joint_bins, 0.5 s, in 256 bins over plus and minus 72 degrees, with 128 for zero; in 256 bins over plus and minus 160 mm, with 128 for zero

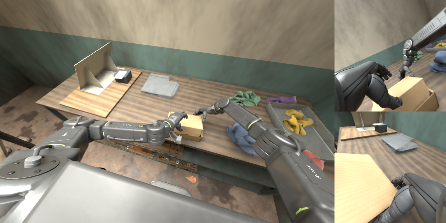R joints 60 19 -80 44 108 -56 -14, 566 -75 867, -52 29 -81, 76 58 -28, 81, tips 13 -12 103, 18 89 104, 3 89 105, -10 90 102, -24 88 86. L joints 40 42 -78 131 -8 -64 90, 431 13 999, 30 -41 -86, -92 11 -38, 54, tips 13 -6 104, 17 -73 105, 3 -73 105, -11 -73 102, -23 -75 92. Torso joints 826. Base. Head 15 53. Camera 123 19 1488, 59 15 -80, 25 -97 0

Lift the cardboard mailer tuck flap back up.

128 128 128 127 128 128 128 231 128 129 129 128 128 128 128 128 128 128 128 128 128 128 128 112 108 117 104 73 127 136 173 128 128 128 128 128 128 128 128 128 128 128 128 128 128 128 129 128 128 128 128 128
